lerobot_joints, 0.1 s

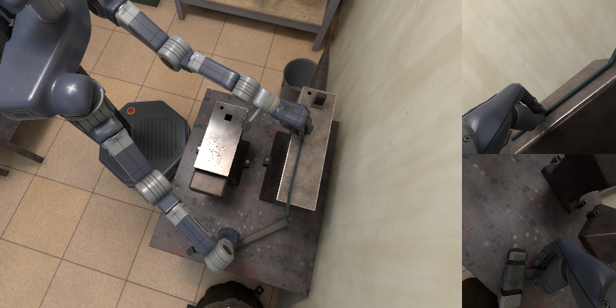R joints 55 56 -11 30 26 -91 -133, 429 -604 550, 7 -36 -93, 17 92 -35, 16, tips 9 29 123, 20 56 123, 4 64 125, -12 70 122, -27 61 109. L joints -39 79 -6 19 -18 -31 25, 702 -283 848, 48 -26 -84, -74 40 -54, 0, tips 14 -42 124, 21 -50 125, 4 -53 125, -13 -48 122, -28 -49 109. Torso joints 354. Camera 447 -604 1646, 3 32 -95, 100 -8 0
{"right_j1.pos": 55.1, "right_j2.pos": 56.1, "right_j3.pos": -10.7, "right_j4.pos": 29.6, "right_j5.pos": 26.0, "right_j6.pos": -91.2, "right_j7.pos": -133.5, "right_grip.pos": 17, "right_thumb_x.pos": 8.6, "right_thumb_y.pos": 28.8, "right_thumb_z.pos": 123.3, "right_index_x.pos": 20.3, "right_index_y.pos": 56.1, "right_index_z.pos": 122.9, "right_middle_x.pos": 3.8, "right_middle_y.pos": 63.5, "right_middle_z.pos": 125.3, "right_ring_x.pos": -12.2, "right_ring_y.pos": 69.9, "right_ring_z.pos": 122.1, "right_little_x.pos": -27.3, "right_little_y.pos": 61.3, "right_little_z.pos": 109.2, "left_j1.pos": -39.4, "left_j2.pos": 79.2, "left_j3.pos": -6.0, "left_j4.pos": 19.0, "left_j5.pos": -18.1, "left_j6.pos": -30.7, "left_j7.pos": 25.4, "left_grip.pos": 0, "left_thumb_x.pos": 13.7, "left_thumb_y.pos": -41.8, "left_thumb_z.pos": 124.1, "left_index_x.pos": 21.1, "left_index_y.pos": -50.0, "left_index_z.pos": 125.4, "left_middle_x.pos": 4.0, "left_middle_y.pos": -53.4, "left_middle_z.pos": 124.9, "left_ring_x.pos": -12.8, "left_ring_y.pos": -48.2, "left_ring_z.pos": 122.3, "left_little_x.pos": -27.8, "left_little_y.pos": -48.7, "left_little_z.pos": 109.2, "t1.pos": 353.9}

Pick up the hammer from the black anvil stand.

{"right_j1.pos": 55.8, "right_j2.pos": 53.9, "right_j3.pos": -9.3, "right_j4.pos": 31.7, "right_j5.pos": 25.9, "right_j6.pos": -92.1, "right_j7.pos": -126.5, "right_grip.pos": 0, "right_thumb_x.pos": 16.6, "right_thumb_y.pos": 49.8, "right_thumb_z.pos": 117.3, "right_index_x.pos": 20.3, "right_index_y.pos": 54.1, "right_index_z.pos": 121.9, "right_middle_x.pos": 3.9, "right_middle_y.pos": 58.9, "right_middle_z.pos": 123.4, "right_ring_x.pos": -12.2, "right_ring_y.pos": 65.9, "right_ring_z.pos": 121.1, "right_little_x.pos": -27.3, "right_little_y.pos": 61.3, "right_little_z.pos": 109.2, "left_j1.pos": -39.4, "left_j2.pos": 79.7, "left_j3.pos": -6.0, "left_j4.pos": 16.5, "left_j5.pos": -18.3, "left_j6.pos": -30.0, "left_j7.pos": 26.1, "left_grip.pos": 0, "left_thumb_x.pos": 15.4, "left_thumb_y.pos": -49.6, "left_thumb_z.pos": 121.6, "left_index_x.pos": 20.2, "left_index_y.pos": -47.3, "left_index_z.pos": 123.7, "left_middle_x.pos": 4.1, "left_middle_y.pos": -51.1, "left_middle_z.pos": 124.3, "left_ring_x.pos": -12.7, "left_ring_y.pos": -45.7, "left_ring_z.pos": 121.5, "left_little_x.pos": -27.7, "left_little_y.pos": -48.6, "left_little_z.pos": 109.2, "t1.pos": 353.0}
